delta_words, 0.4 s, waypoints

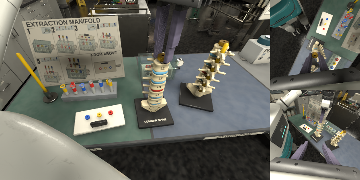R 252 98 68, -50 70 51, 71 -1 71, 65. L 74 169 291, 0 100 0, -65 0 76, 25. Base. Head 30 46. Camera 442, 0 72 69, 100 0 0

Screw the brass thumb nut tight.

R right 0 L down 2 cw 33 close 24 B500500500
